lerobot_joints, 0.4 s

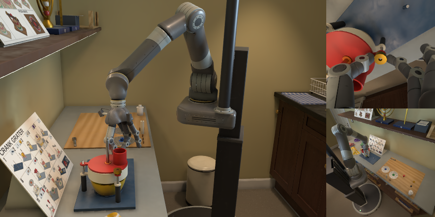R joints -86 34 -36 109 22 53 122, 333 453 154, -5 10 -99, -32 -95 -8, 25, tips 0 -26 176, 30 95 176, 0 23 177, -30 95 176. Torso joints 790. Base. Camera -135 1534 672, 24 -93 -28, -96 -26 3
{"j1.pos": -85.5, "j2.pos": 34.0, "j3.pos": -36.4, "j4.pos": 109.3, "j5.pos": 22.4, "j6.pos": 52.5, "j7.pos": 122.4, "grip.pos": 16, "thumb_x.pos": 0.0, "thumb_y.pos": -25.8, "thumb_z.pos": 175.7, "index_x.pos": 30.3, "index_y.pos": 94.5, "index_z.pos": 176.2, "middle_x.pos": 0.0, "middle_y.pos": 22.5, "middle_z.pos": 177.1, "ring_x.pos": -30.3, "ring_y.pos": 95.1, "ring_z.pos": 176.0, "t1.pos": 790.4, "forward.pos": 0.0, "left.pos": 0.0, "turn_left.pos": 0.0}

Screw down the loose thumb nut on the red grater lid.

{"j1.pos": -78.2, "j2.pos": 31.6, "j3.pos": -27.0, "j4.pos": 109.2, "j5.pos": 15.9, "j6.pos": 49.6, "j7.pos": 93.6, "grip.pos": 21, "thumb_x.pos": 0.0, "thumb_y.pos": -29.3, "thumb_z.pos": 175.8, "index_x.pos": 30.3, "index_y.pos": 94.2, "index_z.pos": 176.3, "middle_x.pos": 0.0, "middle_y.pos": 26.4, "middle_z.pos": 177.2, "ring_x.pos": -30.3, "ring_y.pos": 95.9, "ring_z.pos": 176.0, "t1.pos": 790.4, "forward.pos": 0.1, "left.pos": 0.0, "turn_left.pos": 0.0}
